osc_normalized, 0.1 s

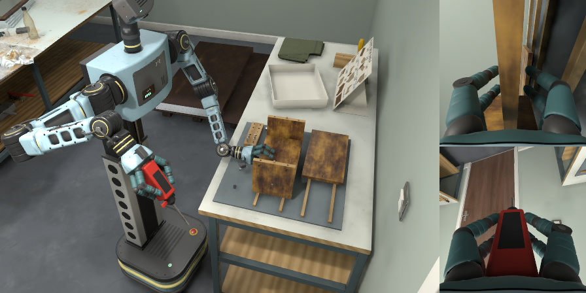R 463 -441 510, 74 -7 -67, 9 100 0, 35, tips 18 -27 129, 19 24 130, -19 25 130, -19 -25 130. L 529 235 88, 98 20 1, 1 0 -100, 38, tips 19 27 131, 19 -27 131, -19 -27 131, -19 27 131. Base. Camera 961 -994 1277, -37 66 -65, 88 47 -3

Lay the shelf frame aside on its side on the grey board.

[0.000, 0.000, 0.000, 0.000, 0.000, 0.000, 0.65, 0.000, 0.000, 0.000, 0.000, 0.000, 0.000, 0.000, 0.000, 0.000, 0.000, 0.000, 0.000, 0.002, 0.002, 0.000, 0.000, 0.000, 0.000, 0.31, 0.000, 0.000, 0.000, 0.000, 0.000, 0.000, 0.000, 0.000, 0.000, 0.000, 0.000, 0.000, 0.000, 0.000, 0.000]
